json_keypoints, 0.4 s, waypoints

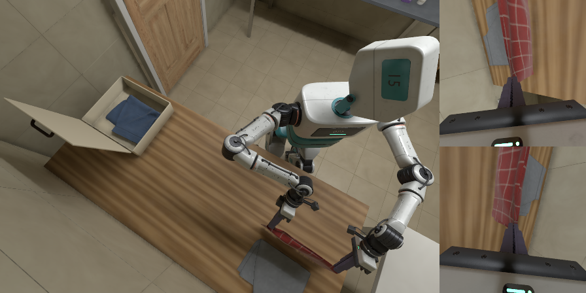R 532 -304 173, 54 -33 -77, 65 -41 63, 2. L 705 -51 172, 52 -36 -78, -64 44 -63, 2. Base. Camera 493 -523 1119, -33 -1 -94, 2 100 -1
{"right": {"points": [467.8, -264.4, 265.5, 525.1, -299.8, 165.6, 539.6, -309.0, 179.6]}, "left": {"points": [642.6, -8.3, 264.7, 698.0, -46.1, 164.6, 712.3, -55.9, 178.7]}, "base": [0.0, 0.0, 0.000]}

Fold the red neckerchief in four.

{"right": {"points": [442.8, -248.2, 230.8, 504.1, -286.6, 134.4, 517.1, -294.7, 148.1]}, "left": {"points": [618.9, 8.1, 230.6, 678.4, -32.4, 134.0, 691.1, -41.1, 147.7]}}
